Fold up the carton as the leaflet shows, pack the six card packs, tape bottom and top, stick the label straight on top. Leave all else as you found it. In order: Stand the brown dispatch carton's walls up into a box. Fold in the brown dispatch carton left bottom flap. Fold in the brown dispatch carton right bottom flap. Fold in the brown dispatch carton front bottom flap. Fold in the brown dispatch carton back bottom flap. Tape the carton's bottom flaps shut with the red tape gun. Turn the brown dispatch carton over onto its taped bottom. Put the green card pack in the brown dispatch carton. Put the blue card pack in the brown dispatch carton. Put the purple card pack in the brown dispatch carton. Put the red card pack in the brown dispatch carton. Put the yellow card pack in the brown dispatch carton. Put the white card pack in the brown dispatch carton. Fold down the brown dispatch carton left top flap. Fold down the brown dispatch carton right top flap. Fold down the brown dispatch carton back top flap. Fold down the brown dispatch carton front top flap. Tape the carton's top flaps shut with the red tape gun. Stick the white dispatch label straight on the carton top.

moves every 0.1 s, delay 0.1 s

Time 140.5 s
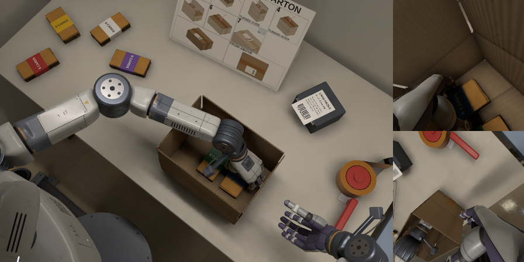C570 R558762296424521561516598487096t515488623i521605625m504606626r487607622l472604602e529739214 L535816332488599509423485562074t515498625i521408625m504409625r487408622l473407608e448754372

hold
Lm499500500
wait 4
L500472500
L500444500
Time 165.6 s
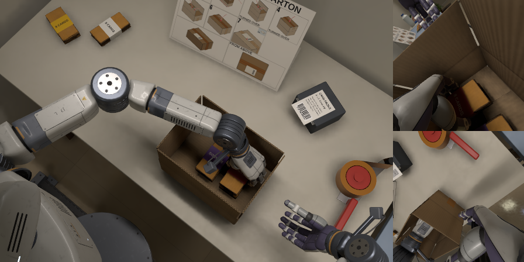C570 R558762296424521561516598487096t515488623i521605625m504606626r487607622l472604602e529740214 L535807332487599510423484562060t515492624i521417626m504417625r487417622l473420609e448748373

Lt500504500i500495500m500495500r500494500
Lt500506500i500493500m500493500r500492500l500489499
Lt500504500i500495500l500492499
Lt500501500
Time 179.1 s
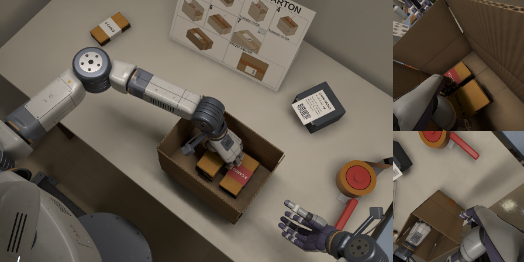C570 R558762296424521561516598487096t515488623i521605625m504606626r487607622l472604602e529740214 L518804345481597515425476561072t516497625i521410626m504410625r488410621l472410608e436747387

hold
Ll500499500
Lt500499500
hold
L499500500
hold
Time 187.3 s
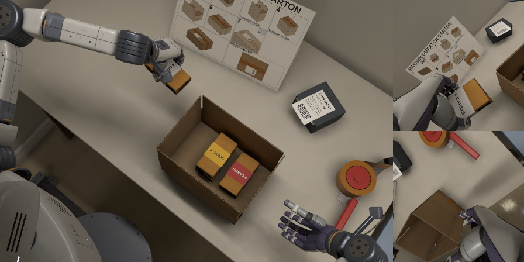C570 R558762296423521561516598487096t515488623i521605625m504606626r487607622l472604602e529740214 L485765395492599494423490437059t516492625i521417626m504418625r487418622l473420609e391723408

L543488448499533501500e544496487
L544495447500534501500t498487499i501506499l499500500e548500484
L545499446500534501500e550504481
L545501446500534501500e552506476
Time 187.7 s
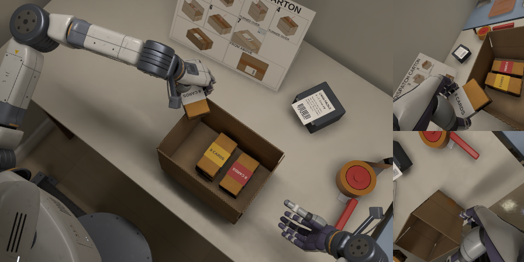C570 R558762296424521561516598487096t515488623i521605625m504606626r487607622l472604602e529740214 L502759373488599498403488479059t515492625i521417626m504418625r487418622l473420609e409721402

L545502446500534501500e552508471
L545502446500534501500e554510464
L544502446500534501500t499488499i500505500m500504499e553509457
L544502446500534501500e553507447
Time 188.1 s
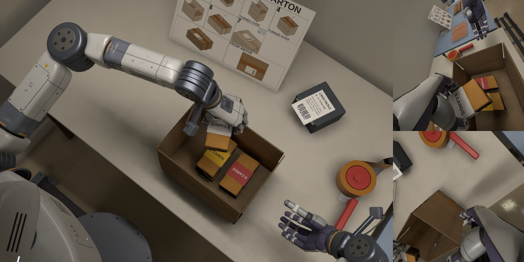C570 R558762296424521561516598487096t515488623i521605625m504606626r487607622l472604602e529740214 L521760349486599505405485529059t514492625i521418625m504418625r487418622l472420609e432724388

L536501456500528501500t500488499e543500448
L519501477500515500500e519496471
Lt500489500i500504500e505497492
Lt500490500m500503500
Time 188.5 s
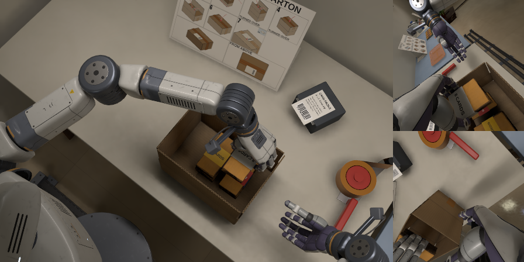C570 R558762296423520561516598487096t515488623i521605625m504606626r487607622l472604602e529740214 L535761331487599510423483562060t515492624i521417625m504417625r487418622l472420609e448725369

hold
Lt500489500
L501500499t500487499i499505500m500504499
L501500499i499506500
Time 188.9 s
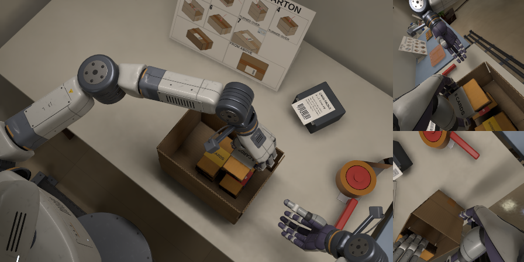C570 R558762296424521561516598487096t515488623i521605625m504606626r487607622l472604602e529740214 L534760332488599510423484562060t515492624i521417625m504417625r487418622l472420609e448724369

Lt500486499m500505499
Lt499487500
Lt499488500l500501500
Lt499489500i500505500m500504500
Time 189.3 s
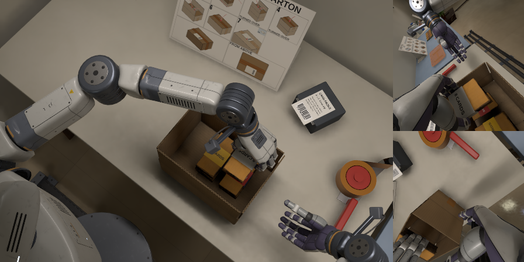C570 R558762296424521561516598487096t515488623i521605625m504606626r487607622l472604602e529740214 L535760332488599510423484562059t515492624i521417625m504417625r487418622l472420609e448724369

Lt500486499i500506500m500505500
Lt500485499i500507500
hold
Lm501505499
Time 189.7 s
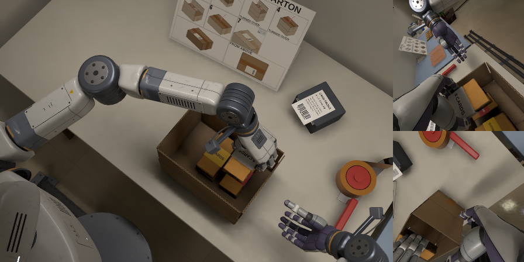C570 R558762296424521561516598487096t515488623i521605625m504606626r487607622l472604602e529740214 L535761332488599510423484562059t515492625i521417626m504417626r487418622l472420609e448724369

hold
Lt499485499
hold
L500513500
L500533500
L500548500
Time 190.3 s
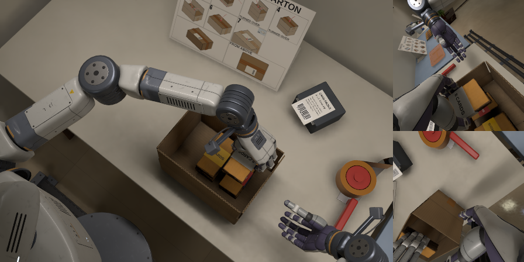C570 R558762296424521561516598487096t515488623i521605625m504606626r487607622l472604602e529740214 L535764331488599510423484562059t515492625i521417626m504418626r487418622l472420609e448725369

L500553501
L500552500e499523506
L499551500
L499546499
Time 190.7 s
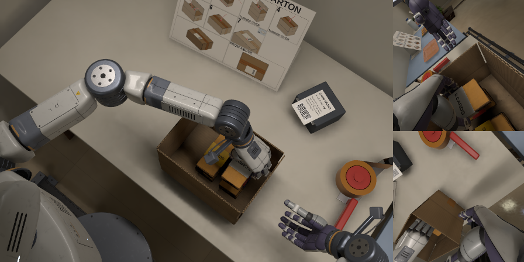C570 R558762296424521561516598487096t515488623i521605625m504606626r487607622l472604602e529740214 L535786332487599510423484562059t515492625i521417626m504418626r487418622l472420609e448736373

L500540500t500486499i500506499
L500532500t500493500i500503500m500502500r500501500
L500522500t500501500i500499500m500499500r500499500l500499500
L500512500t500502500i500498500m500498500r500497500l500498500
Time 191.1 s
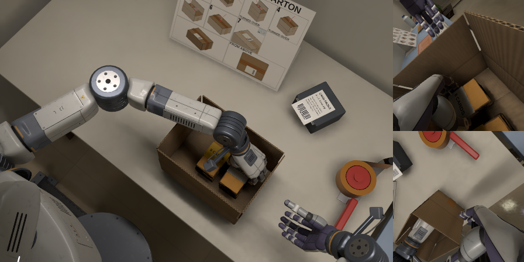C570 R558762296424521561516598487096t515488623i521605625m504606626r487607622l472604602e529740214 L534802331487599510423484562060t515492625i521417626m504417626r487418622l472420609e448746373

L500505500t500504500i500496500m500496500r500495500l500495500
L500501500t500506500i500493500m500491500r500491500l500487498
Lm500493500r500493500
Lt500502500
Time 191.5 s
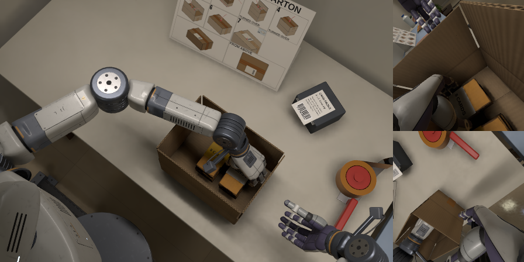C570 R558762296424521561516598487096t515488623i521605625m504606626r487607622l472604602e529740214 L535804331488599510423484562072t515498625i521411626m504410626r487410622l472410608e448748373

Ll500499500
Lt500499500
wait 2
L499499501
hold
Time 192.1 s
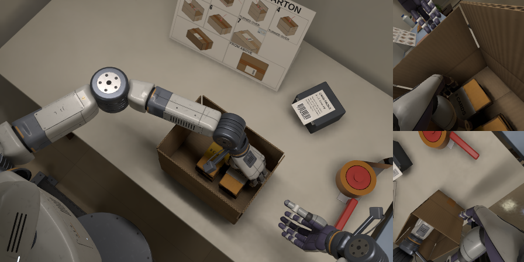C570 R558762296424521561516598487096t515488623i521605625m504606626r487607622l472604602e529740214 L535804331488599510423484562074t515498625i521409626m504408626r487408622l472407608e448748373

hold
hold
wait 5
L500474500
L500448500e501471500
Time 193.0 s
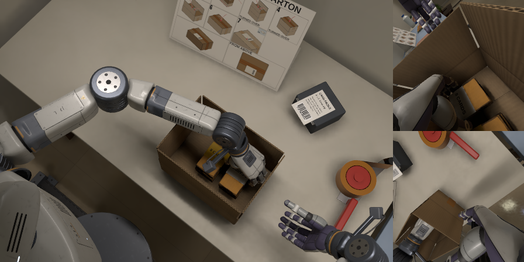C570 R558762296424521561516598487096t515488623i521605625m504606626r487607622l472604602e529740214 L534804332488599510423484562075t515498625i521409626m504408626r487408622l472407608e447747374

L501435500e500463498
L500437499e500465495
L498438501e499468495
L494443505t500507500i500492500m500493500r500492500l500494497e495472499
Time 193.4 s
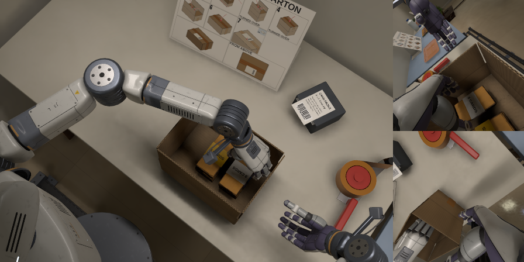C570 R558762296424521561516598487096t515488623i521605625m504606626r487607622l472604602e529740214 L534780332488599510423484562075t515498625i521409626m504408626r487408622l472407608e447734373

L481460514499500499500t500517497i500483497m500481497r500481498l500488494e483481517
L466478525498500498500t500523492i500473489m500473490r500474491l500478485e470490535
L454491534498500498500t501527487i500472483m500471484r500471483l497474479
L449497537498500498500t500522485
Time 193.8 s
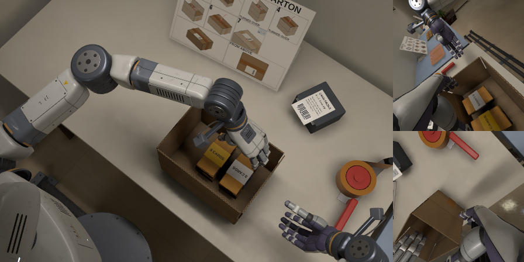C570 R558762296424520561516598488096t515488623i521605625m504606626r487607622l472604602e529740214 L527762337490599509423486562096t515514622i521391622m504390622r487390619l472394601e441726380

L448499537497500498500t498513490i500489491m500489492
L447500537497500498500t499505494r500496497e443507538
L447500537498500498500t500502497
L447500538498500498500
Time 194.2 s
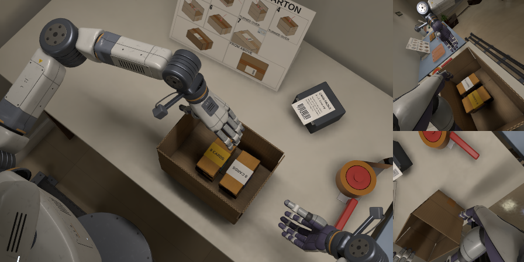C570 R558762296424521561516598487096t515488623i521605625m504606626r487607622l472604602e529740214 L506761353494600506422492563096t514535608i521371607m504370609r487370605l470376585e419728399

L448500538498500498500
L448501538498500498500
L449501536497500498500e440511511
R499500501 L451504533e443509506
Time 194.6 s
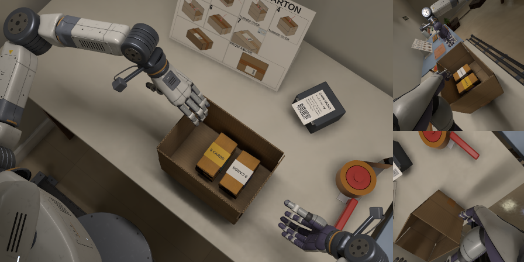C570 R558762296424521561516598487096t515488623i521605625m504606626r487607622l472604602e529740214 L484760370498600503422496563096t515536606i521371607m504370609r487369604l470376585e394734409

R492502505 L460517523498500499500
R485504511 L471532512
R479506517 L483546499
R476507519e499498497 L491552492
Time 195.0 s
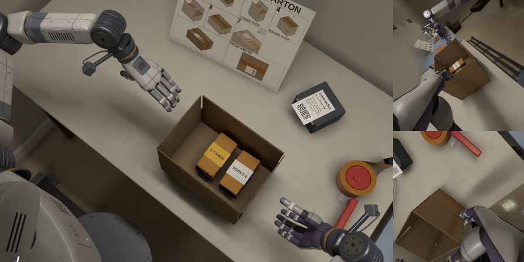C570 R555762298424521561516598487096t515488623i521605625m504606626r487607622l472604602e529741214 L468767380500600500422500562096t515536606i521371607m504370609r487369604l470376585e373739411

R483505512e499498497 L496537492
R494501504 L498513497
hold
hold
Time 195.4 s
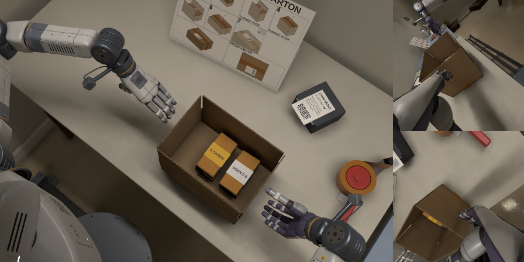C570 R548764304424521561516598487096t515488623i521605625m504606626r487607622l472604602e529740213 L465782378500600500422500563096t515536606i521371607m504370609r487369604l470376585e369745411

hold
hold
hold
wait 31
R486499510 L513499490e515495502
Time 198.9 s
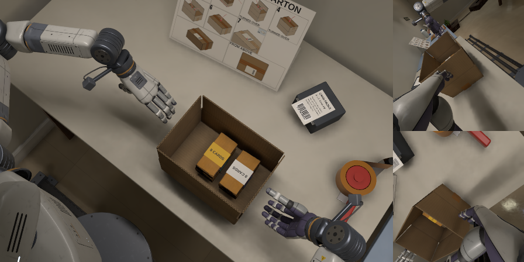C570 R548764304424521561516598487096t515488623i521605625m504606626r487607622l472604602e529740213 L465782378500600500422500563096t515536606i521371607m504370609r487369604l470376585e369745411

R473498521 L527498480
R469500525 L532500476
R470505523 L531505477
R469513523499500498500 L529513478
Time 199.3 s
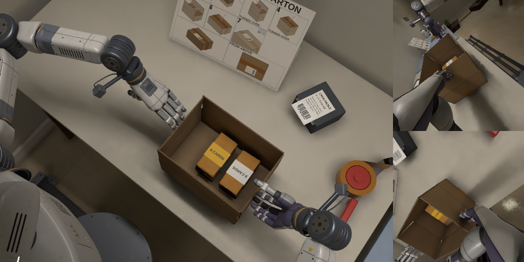C570 R540764311424521561516598487096t515488623i521605625m504606625r487607622l472604602e529740214 L473781371500600500422500563096t515536606i521371607m504370609r487369604l470376585e379744411

R469521524497500496500 L528521479m499498499
R472527522494500494500 L523528482i500497498m500497498
R476531518492500491500 L517531487m499495497e518511497
R481532514491500488500 L512529492m500494497e514508497
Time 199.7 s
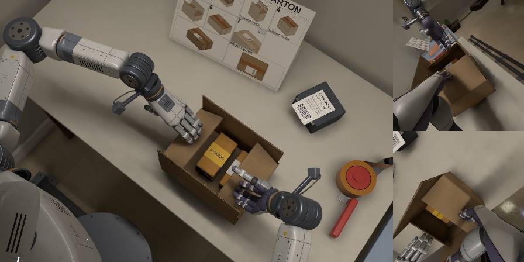C570 R528772320425529560522596482096t515488623i521605625m504605625r487607622l472604602e530741217 L484788362500600500422500562096t515536606i521371607m504374610r487369604l470376585e392747410

R486529511491500487500 L512519497m500495498
R492518507494500492500i500502499m500502500 L519497501i500501500
R498508503497500497500 L530476504
Rm500503499 L537466500m499501501
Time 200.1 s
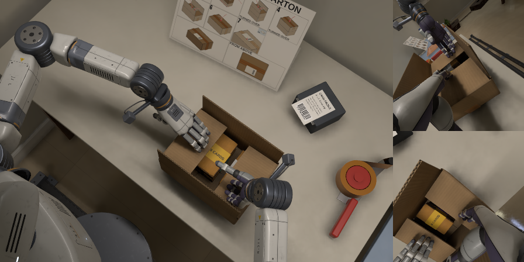C570 R522783325431547555537588471096t515488623i521604625m504604626r487607622l472604602e532740223 L490795360500600499422500563096t515536606i521370606m504367606r487369604l470376585e398749408

Ri500503499m500504499 L540469493m499501502
R501502499 L543479481m500502502
Rm500506499 L546492471m500502501e547491478
L544506467e545498476
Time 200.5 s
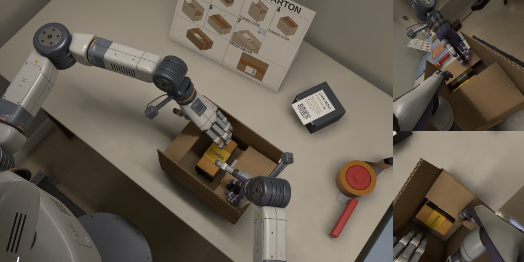C570 R522783325431548555538588470096t515488623i521604625m504604626r487607622l472604602e532740224 L506782357499600500422500563096t515536606i521371606m504368608r487369604l470376585e414744403

L538516471e537503477
Rm500506498 L525526481
L513531491
L505532497l500499498
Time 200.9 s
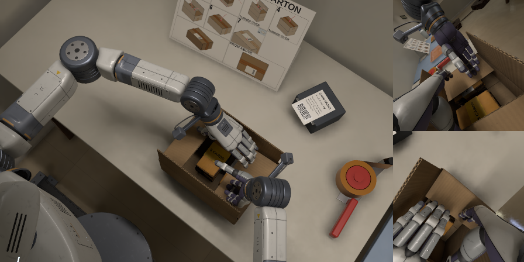C570 R522783325431548555538588470096t515488623i521604625m504605626r487607622l472604602e532740224 L522788344499600500422499563096t515537606i521371606m504369608r487369604l470376585e429744393

Rm500506499 L501528499
L500520500
hold
hold
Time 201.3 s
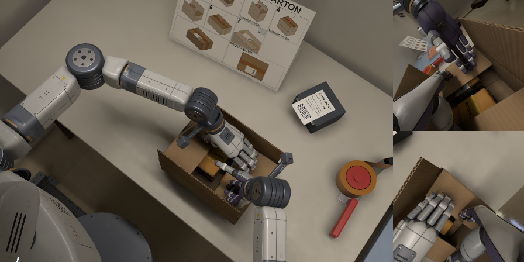C570 R522783325431548555537588471096t515488623i521604625m504606626r487607622l472604602e532740224 L523798343499600501422499563096t515537606i521371606m504369608r487369604l470377586e431750392

hold
Lt501499501
hold
R505491497502500503500
R510470493506500509500
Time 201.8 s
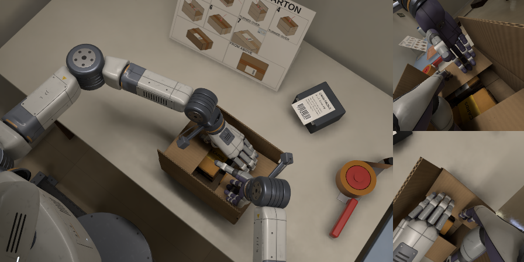C570 R522783325431547555537588471096t515488623i521604625m504607626r487607622l472604602e532740224 L523798343499600501422499563096t515537606i521371606m504369608r487369604l470377586e431750392

R511452488510500511500m500501499
R506447483513500506500m500497500e494492474
R497450476514500498500m500496501e490489465
R488452469515500488500 Lt500499501
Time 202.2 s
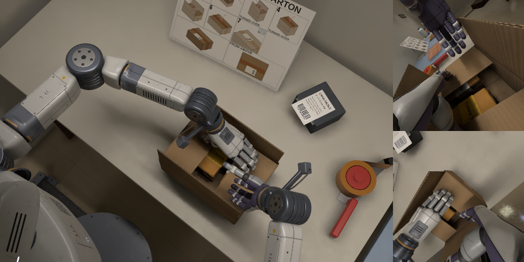C570 R525763319427532561528595485096t515488623i521604625m504609624r487607622l472604602e530739216 L523798343500600500422500563096t515536606i521371606m504369608r487369604l470377586e430750392

R481460466515501483500
R476473470515501483500
R473489479514501485500 Lm500501501
R470503488514500487500
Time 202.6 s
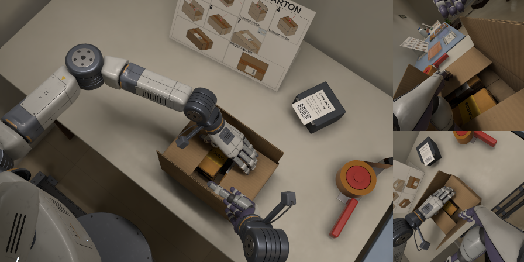C570 R516749307436534569550586504096t515488623i521604625m504607625r487607622l472604602e522736197 L523798343500600500422500563096t515536606i521371606m504369608r487369604l470377586e430750392

R471512494513500490500
R477515497510500493500
R486514499506500496500
R496513502503499498500
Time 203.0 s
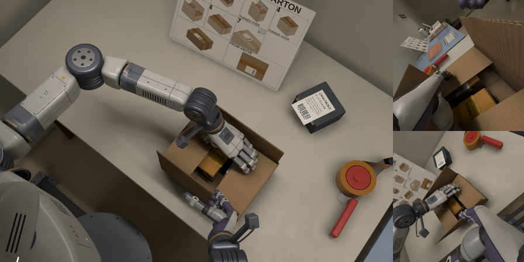C570 R505753305441531575562577517096t515488623i521604625m504607625r487607622l472604602e514740185 L523798343500600500422500562096t515536606i521371606m504369608r487369604l470377586e430750392

R502512505
R505511505 Lm500501502
R505509506
R506507508
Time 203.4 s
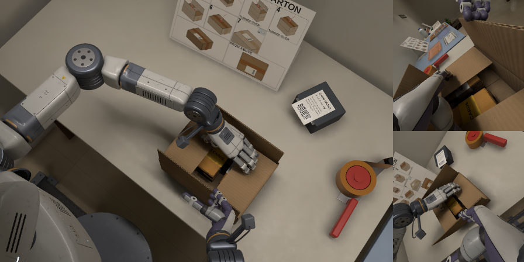C570 R505758306441531575563576519096t515488623i521604625m504606626r487607622l472604602e513741184 L523798343500600500422500562096t515536606i521371606m504369608r487369604l470377586e430750392

R509506511 Lt501499501
R511506514
R513509517503500498500i499503499
R513515517509500494500i499504498m501504499
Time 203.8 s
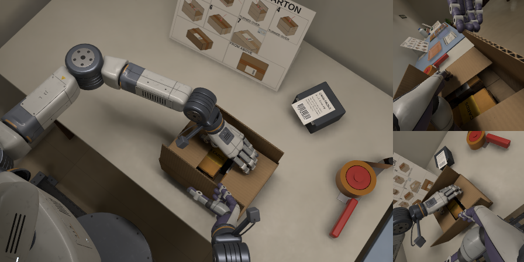C570 R509759310441531575563575519096t515488623i522603625m503604626r487607622l472604602e516741188 L523798343500600500422500562096t515536606i521371606m504369609r487369604l470377586e430750392

R512520515515500489500
R509524511520500485500i498504499m502506499
R506523507515501491500 Lm500501500
R504521505498502506500i499504498m502507498
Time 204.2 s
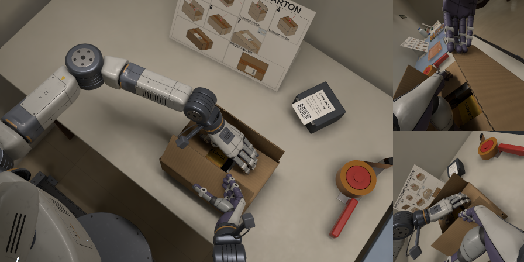C570 R513767316446524581575558533096t515488623i521606624m504604626r488605622l472604602e515744187 L523798343500600500422500562096t514536606i521371606m503369609r487369604l470377586e430750392

R506518506484505520500i499501499e513496518 Lm502501500e500502500
R510515509480509527500i501499501r499504499 Lm502502501
R512512510482513529500i501498501m498506499r499504499 Lt502499501
R513512510484515529500r499504499
